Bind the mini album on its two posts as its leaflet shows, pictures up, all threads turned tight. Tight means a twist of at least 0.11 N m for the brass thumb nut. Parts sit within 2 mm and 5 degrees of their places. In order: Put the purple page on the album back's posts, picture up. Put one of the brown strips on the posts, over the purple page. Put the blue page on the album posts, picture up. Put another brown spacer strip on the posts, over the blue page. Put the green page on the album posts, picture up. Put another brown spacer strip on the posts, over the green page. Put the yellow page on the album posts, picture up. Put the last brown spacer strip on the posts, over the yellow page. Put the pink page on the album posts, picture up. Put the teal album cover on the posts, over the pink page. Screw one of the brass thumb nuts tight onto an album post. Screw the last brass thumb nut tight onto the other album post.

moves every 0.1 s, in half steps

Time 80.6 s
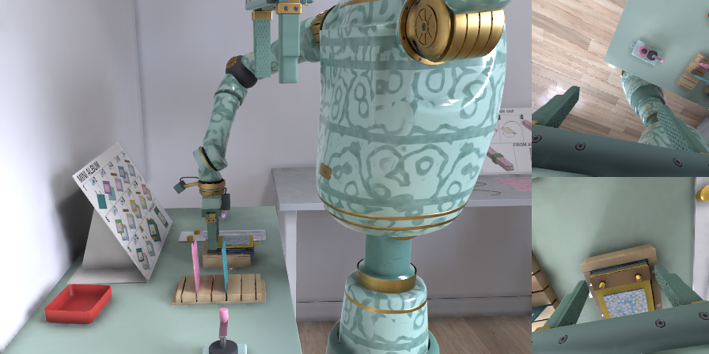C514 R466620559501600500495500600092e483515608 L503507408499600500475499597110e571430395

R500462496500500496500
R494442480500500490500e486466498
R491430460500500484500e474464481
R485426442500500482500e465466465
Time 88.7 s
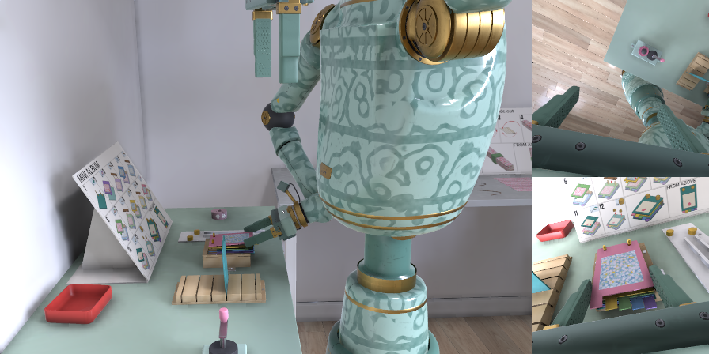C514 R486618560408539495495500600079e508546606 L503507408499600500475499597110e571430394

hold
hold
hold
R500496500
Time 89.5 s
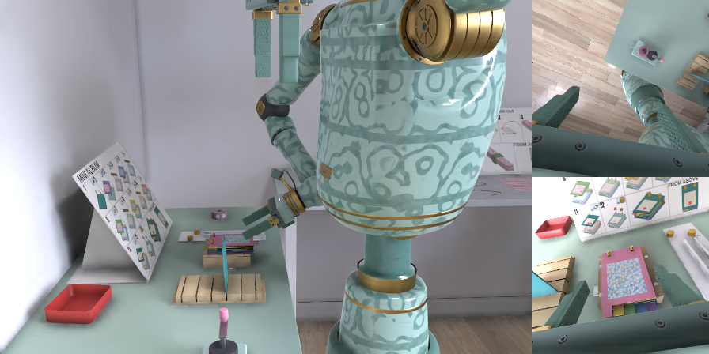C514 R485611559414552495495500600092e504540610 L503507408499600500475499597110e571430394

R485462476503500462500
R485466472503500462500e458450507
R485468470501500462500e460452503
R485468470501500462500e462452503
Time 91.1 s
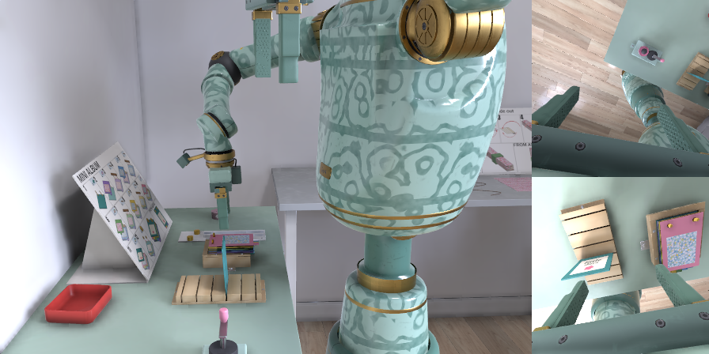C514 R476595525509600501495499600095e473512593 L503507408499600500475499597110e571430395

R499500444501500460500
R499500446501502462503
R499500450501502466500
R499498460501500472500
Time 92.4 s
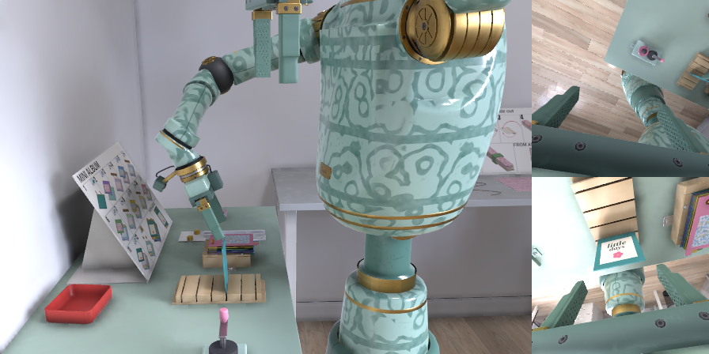C514 R475595512539592502495500600098e468515576 L503507408499600501475499597110e571430394

R502534500500500500497
R504546500
R504548500
R504542502
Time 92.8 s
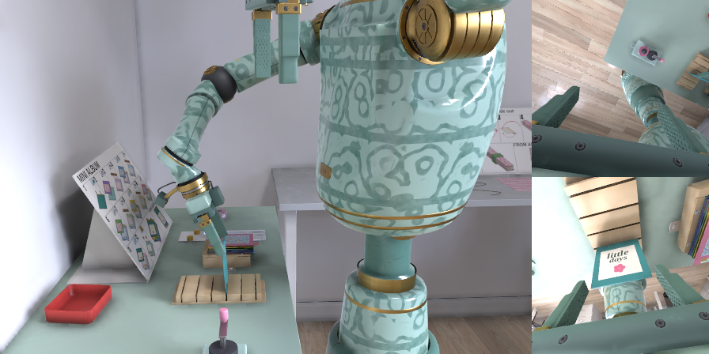C514 R476605512539592502495500600095e470521574 L503507408499600501475499597110e571430394

R502530500
R500514500
hold
hold
R502500500500500500483
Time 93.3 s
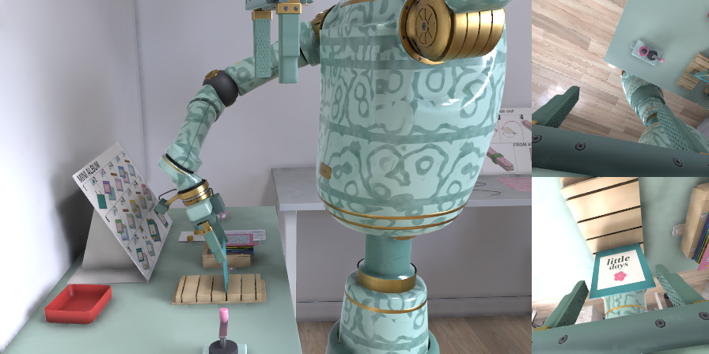C514 R476608512539592502495500600095e471523573 L503507408499600501475499597110e571430394

hold
hold
hold
R500496500
R500480500
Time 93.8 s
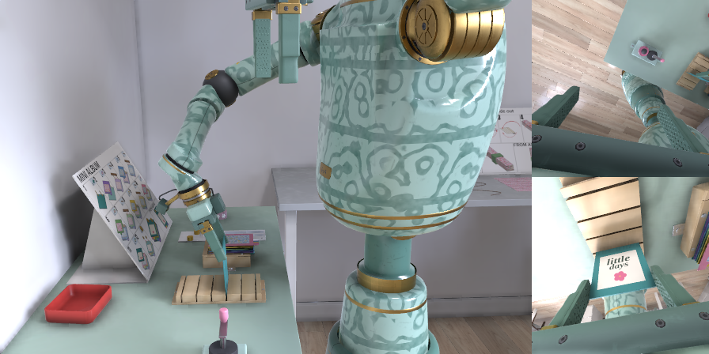C514 R476608512539592502495500600083e471523573 L503507408499600501475499597110e571430394

R498462504e490472512
R498446516e487460526
R495440534
R497452566
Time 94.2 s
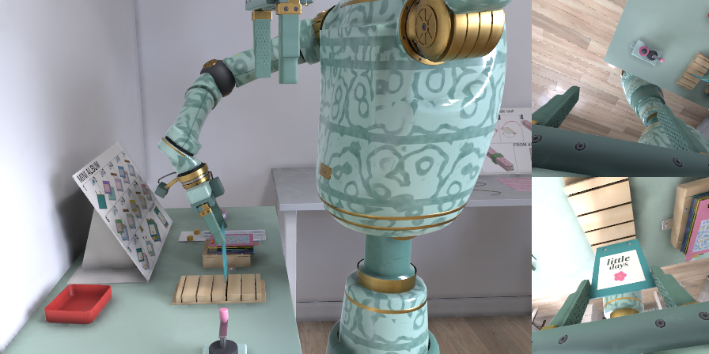C514 R476598516538592502495500600083e469516579 L503507408499600501475499597110e571430394

R498470590500500502500
R504484596500500512500
R512490590500500522500
R518494572499500530500
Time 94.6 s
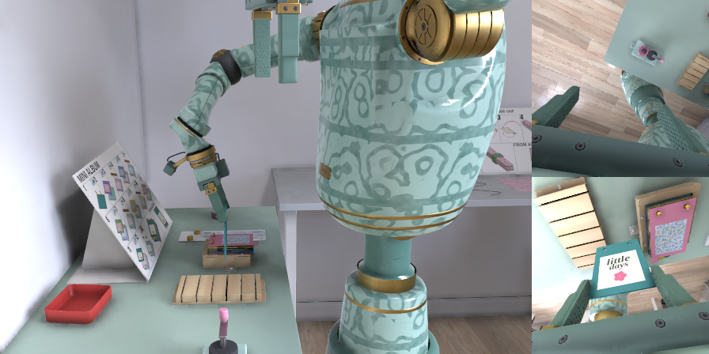C514 R476593535530595501495500600083e475510598 L503507408499600501475499597110e571430394

R521498554499500534500
R523502543499500534500
R523504537499500536500
R521506532499500536500
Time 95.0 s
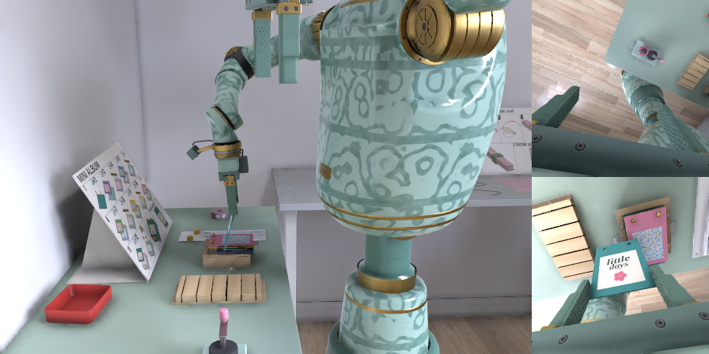C514 R481593545505600500495500600083e483509611 L503507408499600501475499597110e571430394

R521506530499500536500
R521510526499500536500
R519512524497500538500
R518514522497500538500
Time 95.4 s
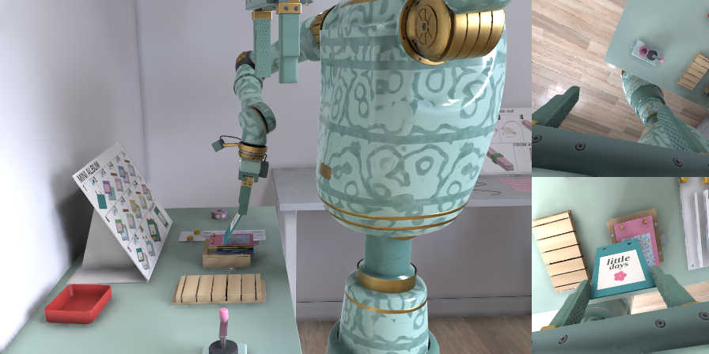C514 R485595550483598499495500600083e490513617 L503507408499600501475499597110e571430394

R518514520499500538500
R516516516499500538500
R516520514497500538500
R514522514497500538500
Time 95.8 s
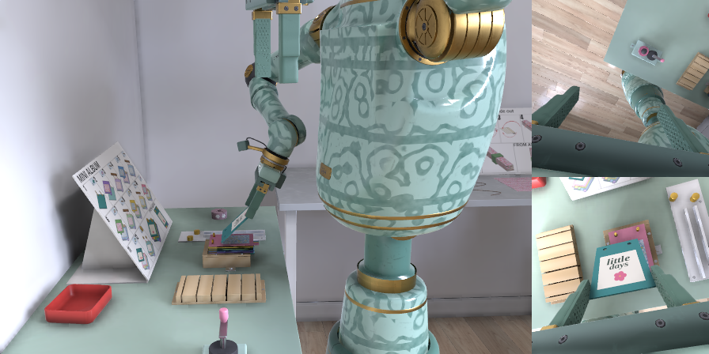C514 R489599554454589498495500600083e496520619 L503507408499600501475499597110e571430394

R514522514499500538500e522544490
R514524514499500538500e520546486
R512526512497500538500
R510528510497500536500
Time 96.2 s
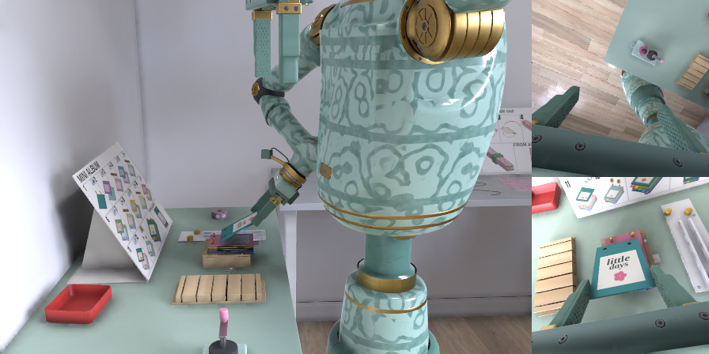C514 R492604557431572497496500600083e502530616 L503507408499600501475499597110e571430394

R510528510499500536500
R508528510499500536500
R508530510499500538500
R508528510499500536500
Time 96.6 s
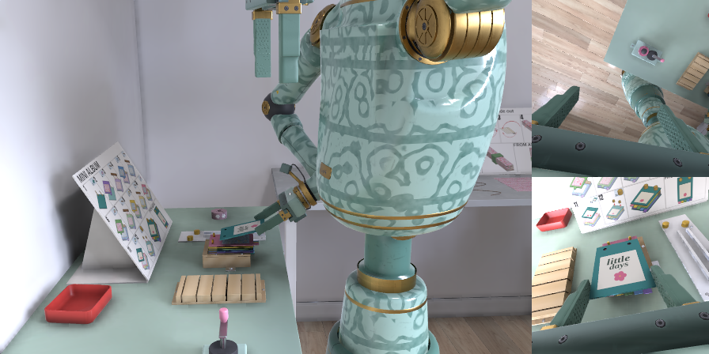C514 R493611559414551496495500600083e509541612 L503507408499600501475499597110e571430394

R510526508499500530500
R504516504500500520500
R500508502500500510500
hold
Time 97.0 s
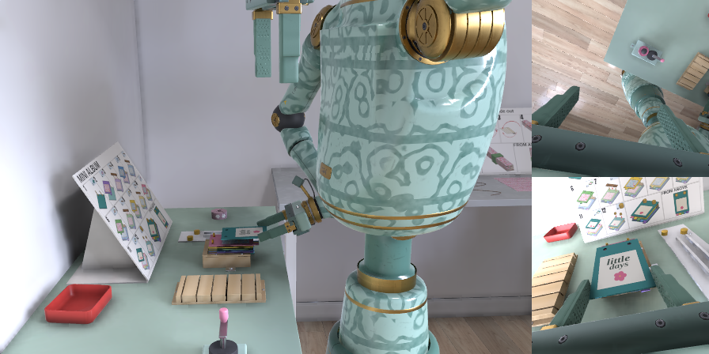C514 R494615560407537495495500600083e515547608 L503507408499600501475499597110e571430394

hold
hold
R484500500
R468498499
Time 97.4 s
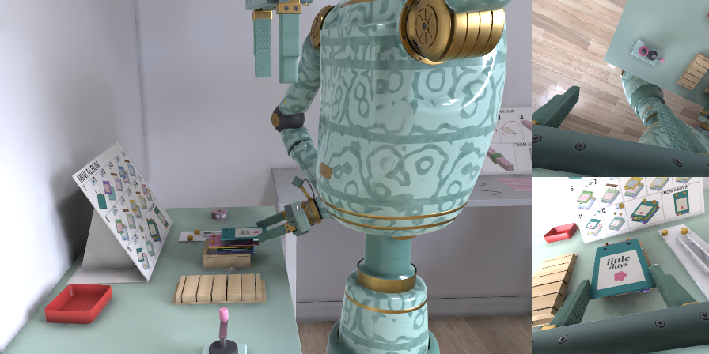C514 R493615560407536495495500600083e514547608 L503507408499600500475499597110e571430394

R460498499
R464500497e472490493
R478506498502500500500e480496492
R492510500
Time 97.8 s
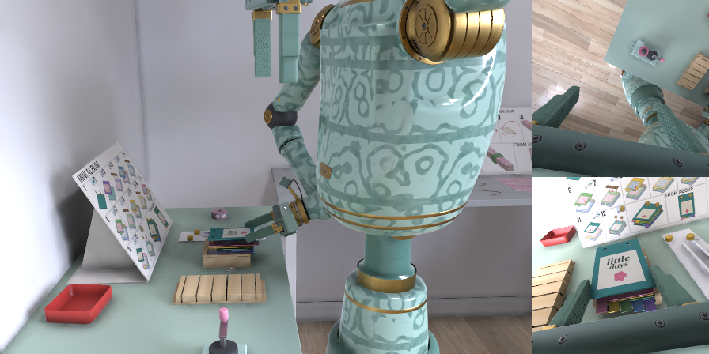C514 R486615560407537495495500600083e509545607 L503507408499600500475499597110e571430394

R500512500
R500514500
R500512500
R500510500
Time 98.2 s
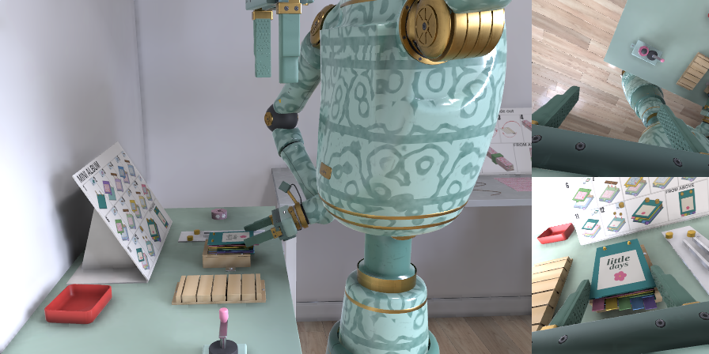C514 R486618560407537496495499600083e510547606 L503507408499600500475499597110e571430394

hold
R502502500500500498500
hold
hold
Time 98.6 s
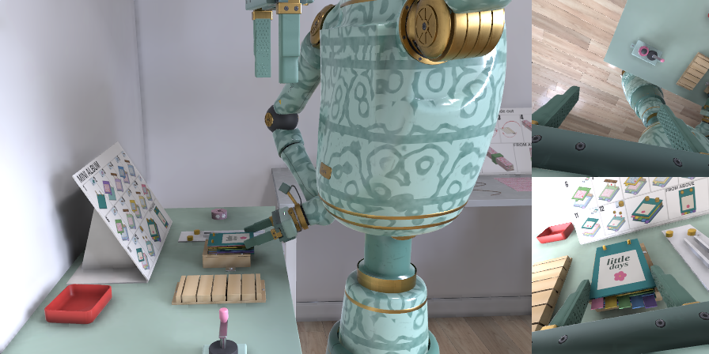C514 R486619560407536496495499600083e510547606 L503507408499600500475499597110e571430394

R502500500500500500513
hold
hold
hold
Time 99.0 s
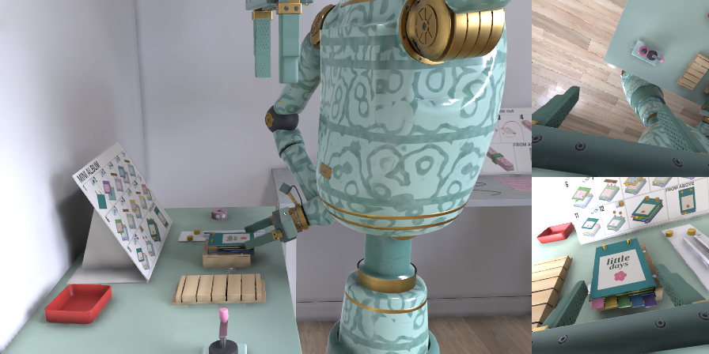C514 R486619560407536496495499600096e510547606 L503507408499600501475499597110e571430394

R500490500500500496500
R500472502500500492500
R490466508500500484500
R476470521501500474500
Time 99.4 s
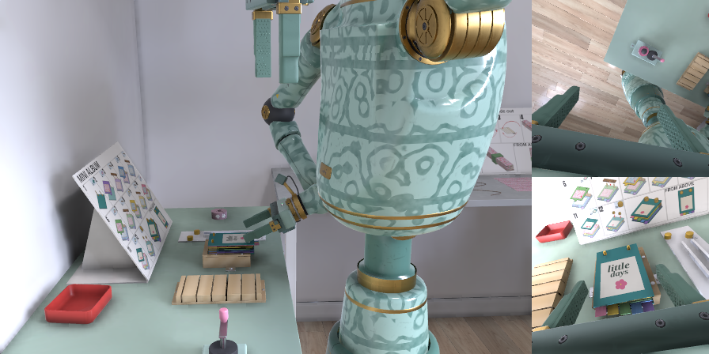C514 R485614561411545496495500600096e508543609 L503507408499600500475499597110e571430394

R463482531501500466500
R459492537503498464500
R455498539503500464500
R455500541501500464500e489422542
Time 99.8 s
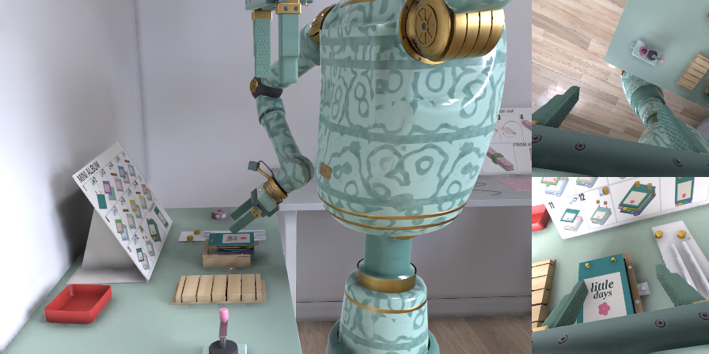C514 R477612568423564497495499600096e500526618 L503507408499600500475499597110e571430394

R457500541501500462500e505428542
R457500539501500462500e509434536
R457500539501500462500
R459498539503500464500
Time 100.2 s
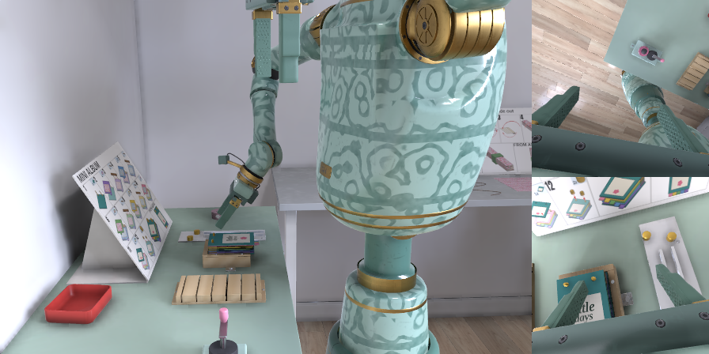C514 R466612578446584498495500600096e500512625 L503507408499600500475499597110e571430394

R459502539503500464491
R459506537501500462500e492470504
R459514535501500462482e484486494
R459520531501500462500e470494481
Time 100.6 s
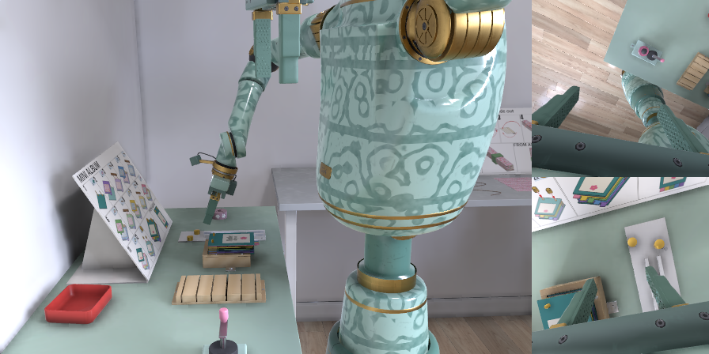C514 R458614586470595499495500600069e498506626 L503507408499600500475499597110e571430394

R459528529503500462473e457504467
R461536527503500464500e451516457
R465536523501500466484e457524455
R472530517501500472500
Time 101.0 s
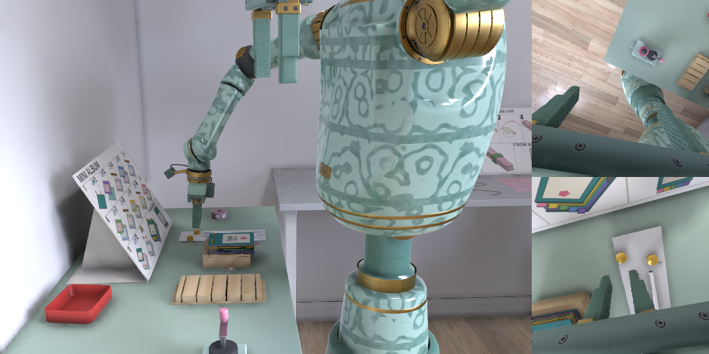C514 R449621591494600500496500600026e489508618 L503507408499600500475499597110e571430394

R484518512500500482500
R494508504500500492500
hold
hold
hold
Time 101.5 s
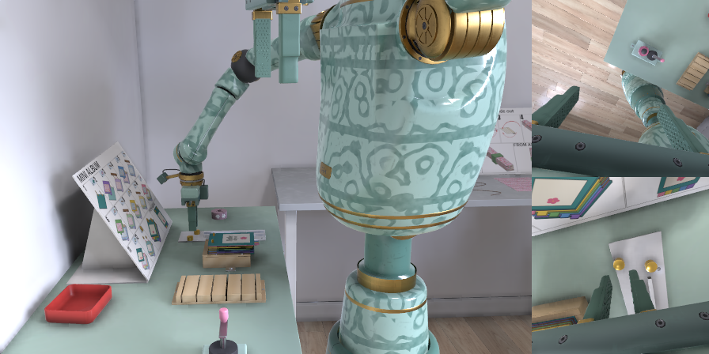C514 R447623592500600500496500600026e486511614 L503507408499600500475499597110e571430394

hold
R496510500
R492524500
R490532500
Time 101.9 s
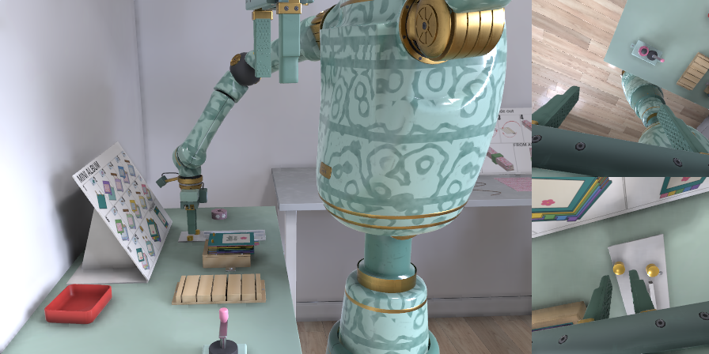C514 R447626592500600500496500600026e486513612 L503507408499600500475499597110e571430394

R488532500
R494526502
R498518500
hold
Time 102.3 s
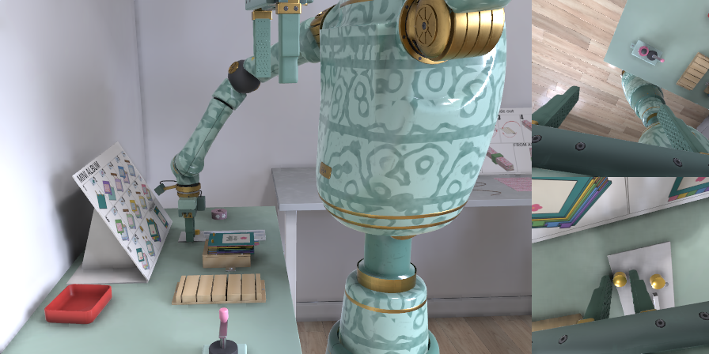C514 R445632592500600500496500600026e485518608 L503507408499600500475499597110e571430394

R500502500
hold
R500500500500500500474
hold
hold
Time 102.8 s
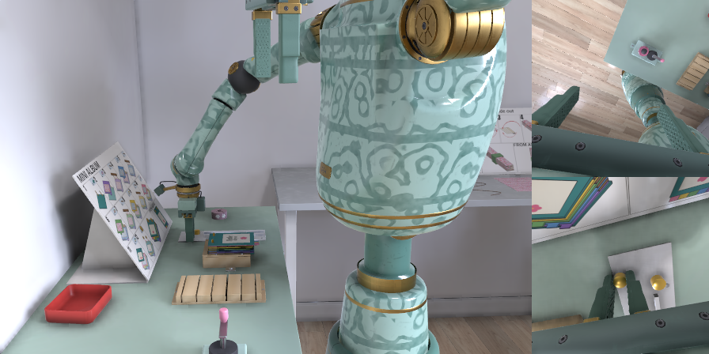C514 R445632592500600500496500600017e484518608 L503507408499600500475499597110e571430394

hold
R502496500
R502478502
R502460500500498500500
R506446494500488500500
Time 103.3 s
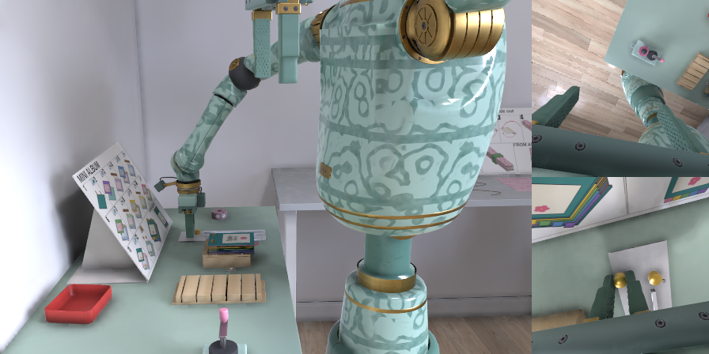C514 R445628592500600500495500600017e485515611 L503507408499600500475499597110e571430394

R514442490500478500500
R520454486500470498500e509464524
R524470483500466498500e504474514
R526478481500464500500
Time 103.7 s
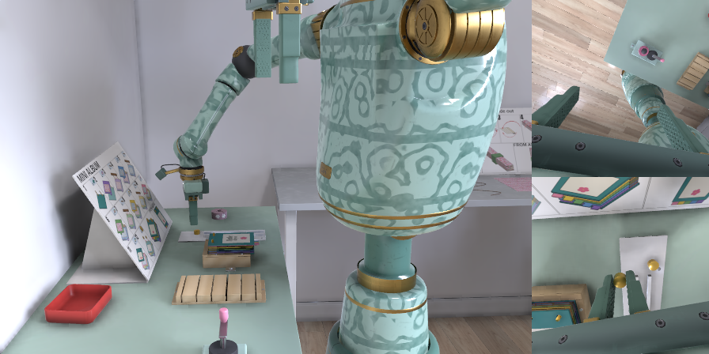C514 R449618589500600500475500597017e487508616 L503507408499600500475499597110e571430394

R526480481500462500500
R526484481500462500500
R524486479500462500500
R522488478500462500500
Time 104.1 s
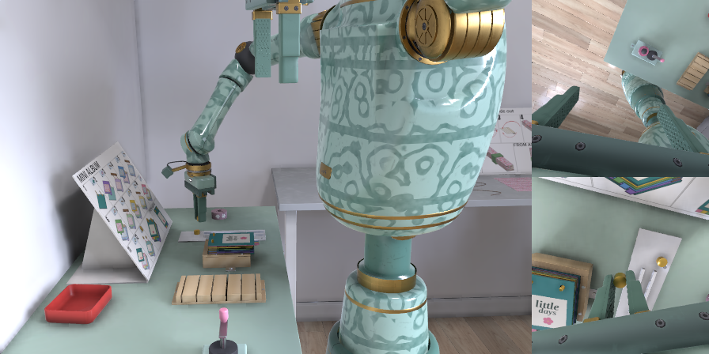C514 R454615585500600500449500586017e489505618 L503507408499600500475499597110e571430394

R523490476500462500500
R523496476500464500500
R523498476500464498500
R523500474500462498500
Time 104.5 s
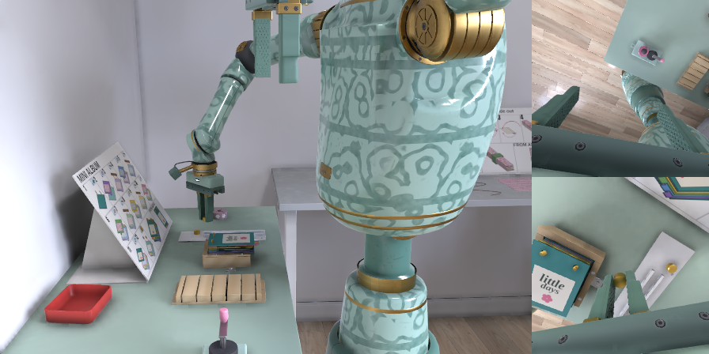C514 R459613580500600500428500569017e489505619 L503507408499600500475499597110e571430394

R521502472500462500500
R523504472500462500500
R523502474500462500500
R521502474500462500500
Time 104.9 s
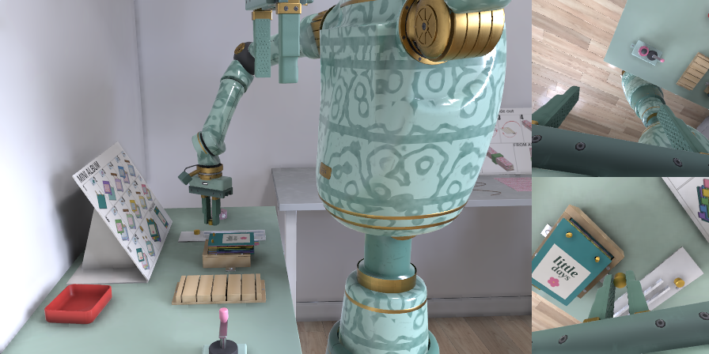C514 R463614574500600500411500546017e488506617 L503507408499600500475499597110e571430394

R521502474500464500500
R514500478500474500500
R508500484500486500500
R504500490
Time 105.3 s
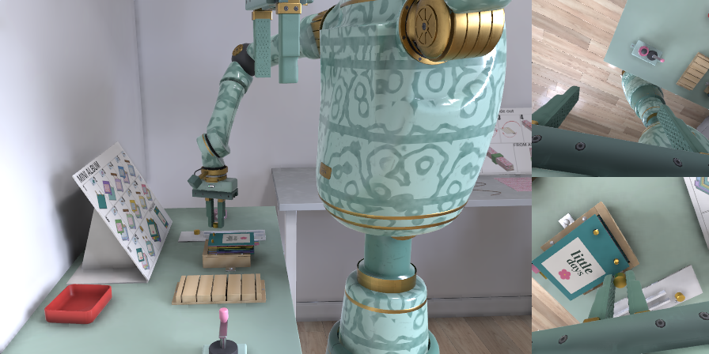C514 R466614570500600500404500528017e487507616 L503507408499600500475499597110e571430394

hold
hold
hold
R496500494e490494492
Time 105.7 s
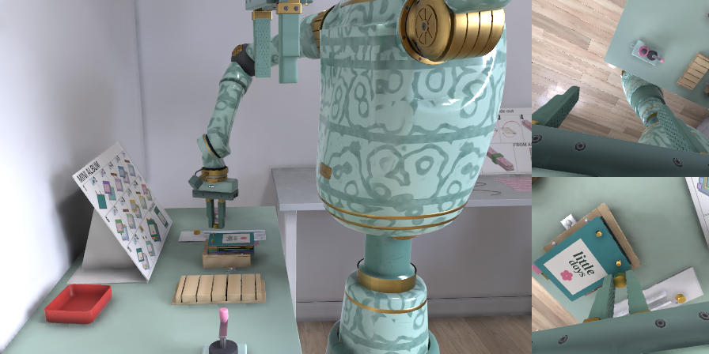C514 R467614569500600500404500527017e486507615 L503507408499600500475499597110e571430394

R494500486e486498486
R492502482
R494506482
R496508488
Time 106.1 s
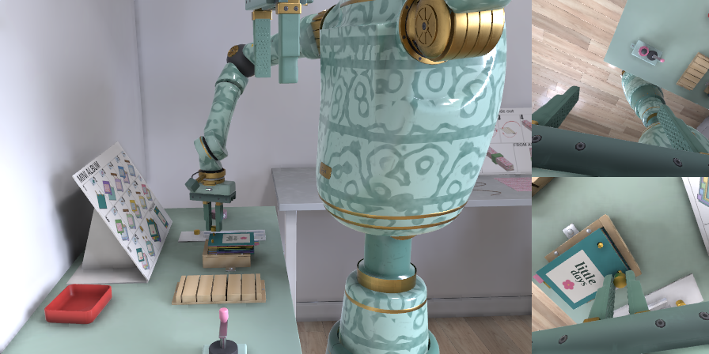C514 R465615566500600500404500527017e484507612 L503507408499600500475499597110e571430394

R500508496
R500508500
R500508502
R500508500
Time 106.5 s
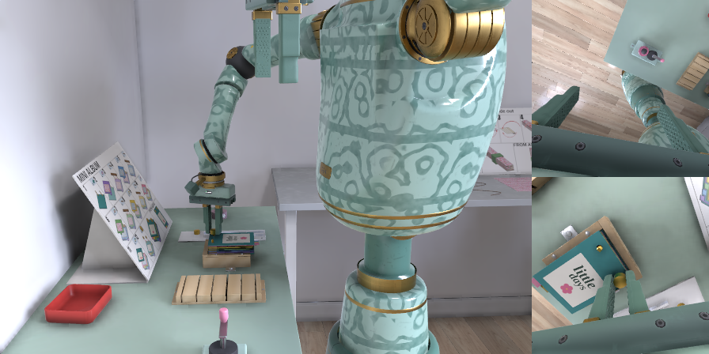C514 R465617565500600500404500527017e483509611 L503507408499600500475499597110e571430394

R502508500
hold
R502502500500506500500
R502502500500544500500
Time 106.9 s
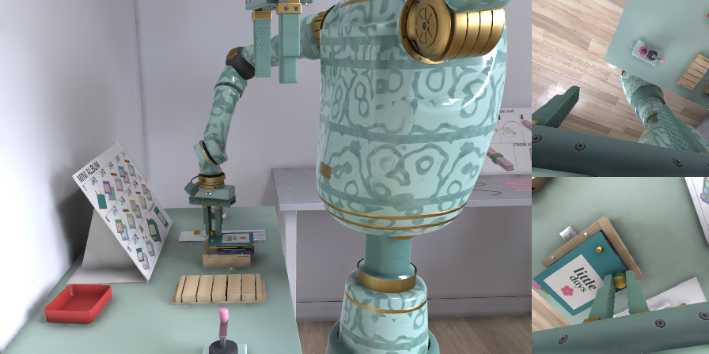C514 R465618565500600500405500532017e483509611 L503507408499600501475499597110e571430394

R502502500500588500500
R502502500500610500500
R502502500498614500500
R502502500498616500500
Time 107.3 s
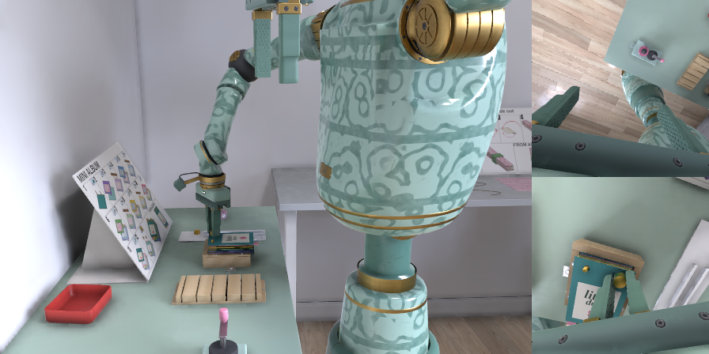C514 R465618565500600500455500589017e485511612 L503507408499600501475499597110e571430394

R500502500500616500500
R500502500500614500500
R500502502500614500500e504504502
R500502502498614500500
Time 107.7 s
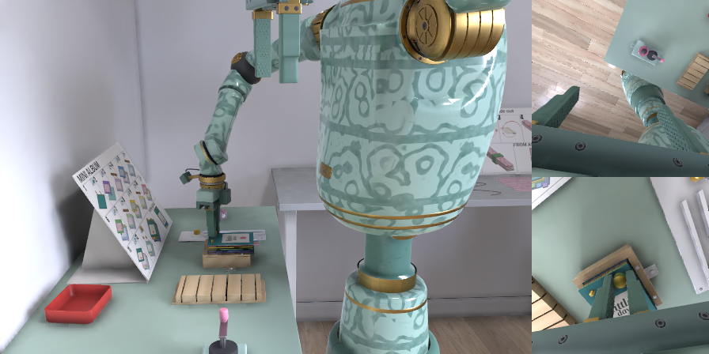C514 R465618565500600500536500593017e486513613 L503507408499600501475499597110e571430394

R500502502498616500500
R500502502500616500500
R500502502500616500500
R500502502498614500500
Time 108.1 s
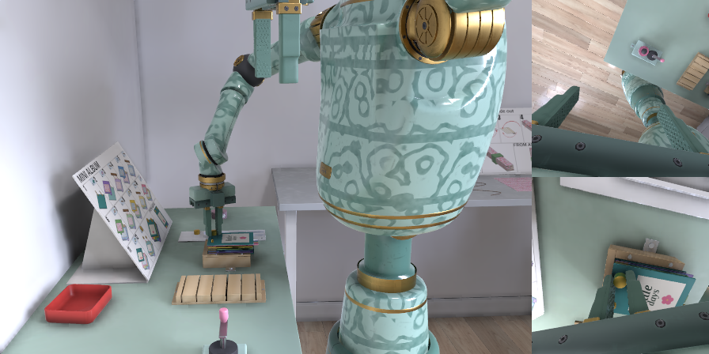C514 R465618565500600500589500546017e488514614 L503507408499600501475499597110e571430394

R502502500498614500500e504504502
R502502502500616500500
R502502500500616500500
R500502500498614500500
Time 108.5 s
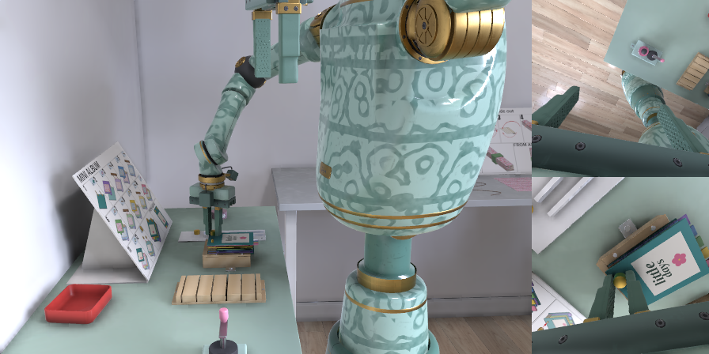C514 R465618565500600500590500456017e489515614 L503507408499600501475499597110e571430394

R502502502498614500500
R502502502498616500500
R502502502498616500500e502504500
R500502500498614498500
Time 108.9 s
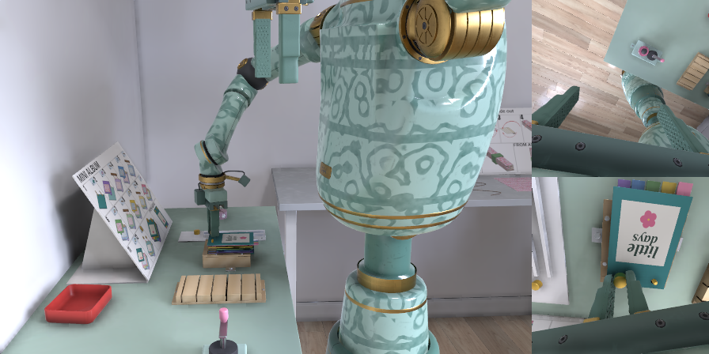C514 R465618565499600500528500404017e490517615 L503507408499600501475499597110e571430394

R502502500498614498500
R502502500500614500500
R502502500500616500500
R502502500498616500500
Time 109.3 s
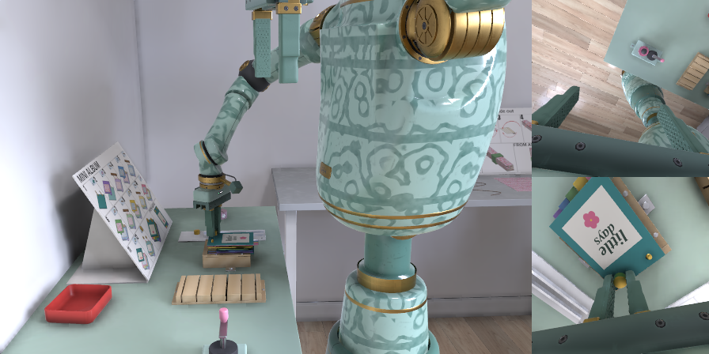C514 R465618565500600501448500415017e491518615 L503507408499600500475499597110e571430394

R502502500498614500500
R502502500498614500500e504504502
R502502500498608500500
R500502500498570500500
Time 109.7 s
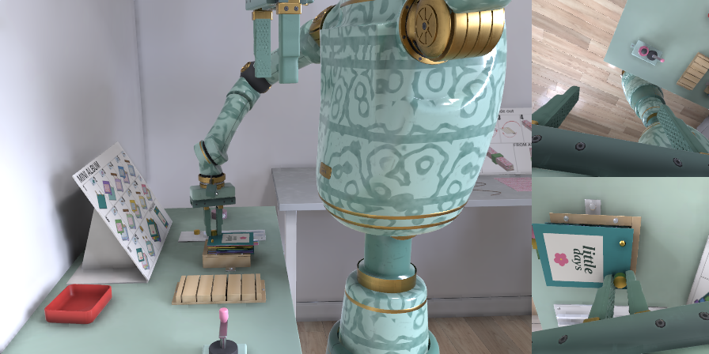C514 R465618565500600500403500475017e492519616 L503507408499600501475499597110e571430394

hold
hold
hold
R500502500500502500510
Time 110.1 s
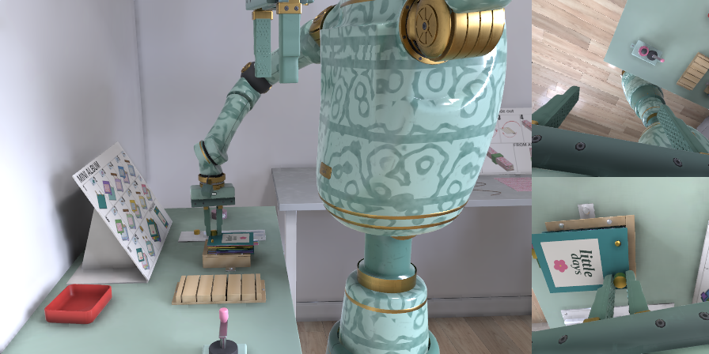C514 R465618565500600500402500480022e493519616 L503507408499600500475499597110e571430394

R500502500500502500508
hold
hold
R502498500500474500500
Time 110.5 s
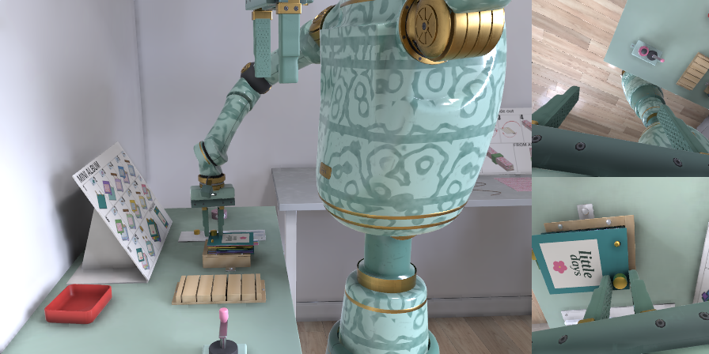C514 R465618565500600500402500479025e493519616 L503507408499600500475499597110e571430394

R502498500500430500500
R500498500500398500500
R500500500500388500500e492490498
R500500500500386502500
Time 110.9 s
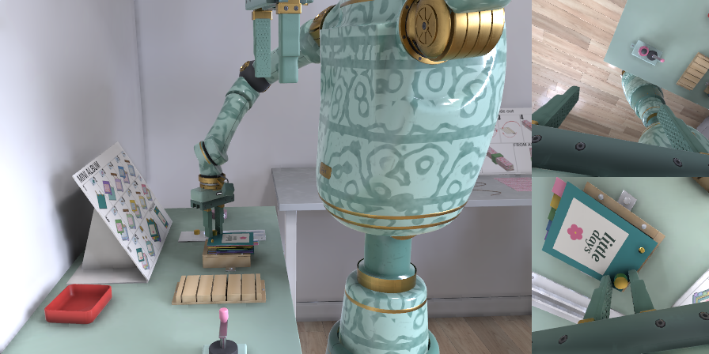C514 R465618565500600500441500420025e492518616 L503507408499600500475499597110e571430394

R500498500500386502500
R500498500502384500500
R500498500502384500500
R500500500502386500500
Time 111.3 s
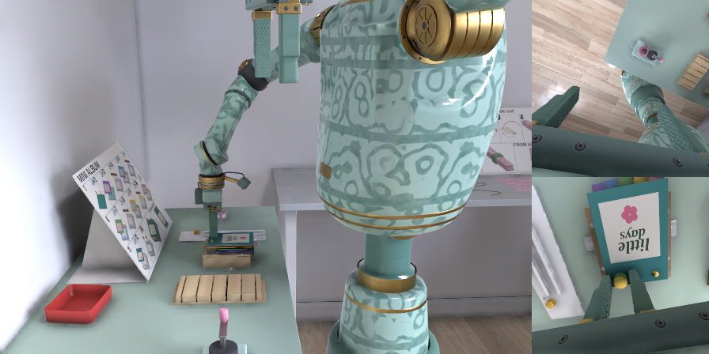C514 R465618565500600500510500401025e491517615 L503507408499600500475499597110e571430394

R500500500500386500500e490490496
R500498500500386500500
R500498500502386500500
R502498500502386500500
